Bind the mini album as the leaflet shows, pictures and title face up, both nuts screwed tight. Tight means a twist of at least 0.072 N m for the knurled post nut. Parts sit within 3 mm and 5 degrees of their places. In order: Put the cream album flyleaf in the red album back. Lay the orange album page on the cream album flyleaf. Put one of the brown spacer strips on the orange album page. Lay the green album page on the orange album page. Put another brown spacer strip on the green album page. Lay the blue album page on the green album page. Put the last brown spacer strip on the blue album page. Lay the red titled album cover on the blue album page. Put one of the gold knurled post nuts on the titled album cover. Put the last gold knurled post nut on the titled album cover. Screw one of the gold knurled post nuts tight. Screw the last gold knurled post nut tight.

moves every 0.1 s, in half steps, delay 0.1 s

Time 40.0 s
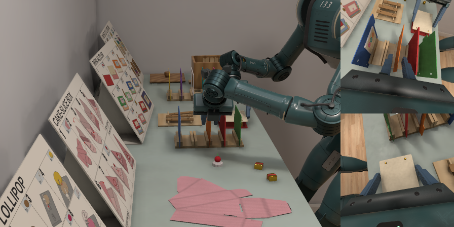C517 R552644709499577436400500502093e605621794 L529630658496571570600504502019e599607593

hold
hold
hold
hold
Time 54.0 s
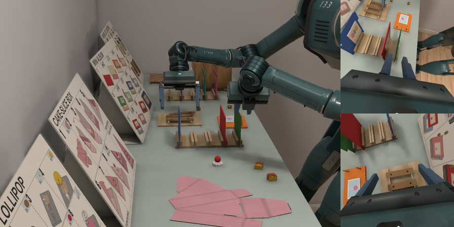C517 R507636715500577436400500501110e576606778 L552619648495571571600504502026e620602579

hold
R498512498
R499524494
R500532490
R498534489
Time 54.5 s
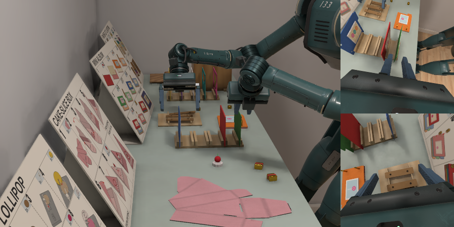C517 R507639714500577436400500501110e576607777 L552619648495571571600504502026e620602579

R500532492
R499526494502502502500
R500516498
R500504500500500500500
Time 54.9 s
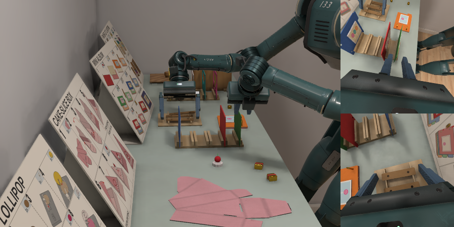C517 R507645712499577436400500502110e577609776 L552619648495571571600504502026e620602579

R500500500
R500500500500500500480
hold
R500500500
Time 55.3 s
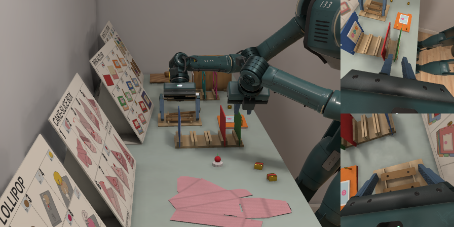C517 R507646712499577436400500501100e577609776 L552619648495571571600504502026e620602579

hold
hold
hold
R500480500
R504460499
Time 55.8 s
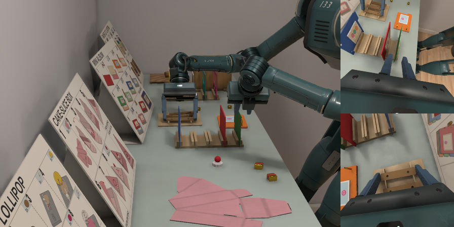C517 R507645712499577436400500501094e577609776 L552619648495571571600504502026e620602579

R529446496
R559448490e528518531
R587470486e546532534
R606492484e558538537
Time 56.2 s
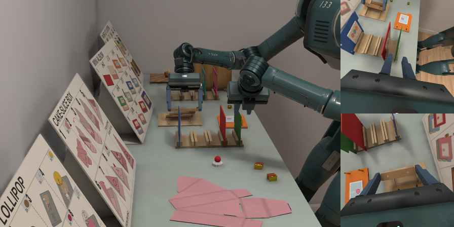C517 R516635711498577436400499502094e582611782 L552619648495571571600504502026e620602579

R612502481e564536536
R612504481
R610506481
R600510482
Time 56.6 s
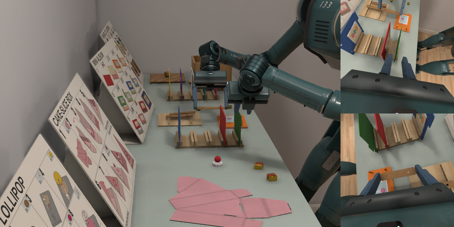C517 R539635707498577436400499502094e595618790 L552619648495571571600504502026e620602579

R568520488
R532528494
R511522498
R504512501
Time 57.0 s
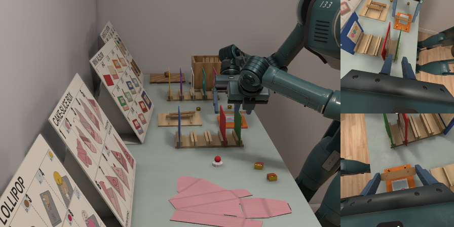C517 R552639705499577436400500501094e601620792 L552619648495571571600504502026e620602579

R502504500
hold
hold
hold
hold
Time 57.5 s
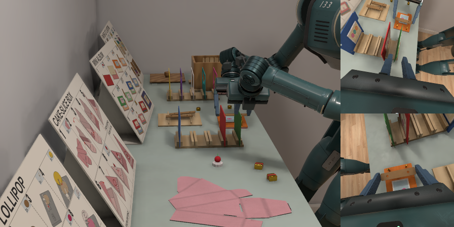C517 R552640705499577436400500501094e602620792 L552619648495571571600504502026e620602579

R500502490 L500510510500502500500
R499502477500502500500 L499524524
R498502473 L498536536
R499502477 L498542540498500498500
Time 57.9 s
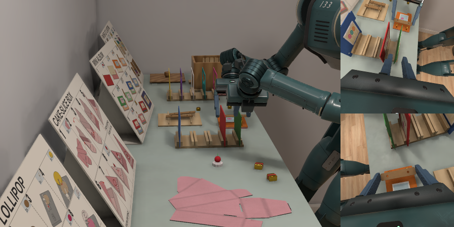C517 R552640702499577436400500502094e601621790 L552622651496571571600504501026e619604580

R499506485 L498540538
R499510494 L498530530
R500510500 L501516516
R500510500e509508496
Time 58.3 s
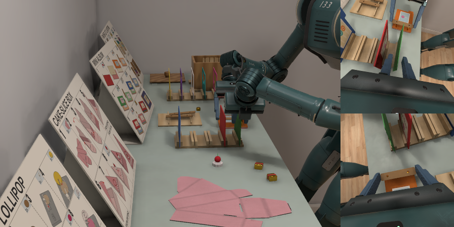C517 R552642699499577436400500502094e600622788 L551630659497571570600503501026e617609585

R500508500
R500506500
hold
hold
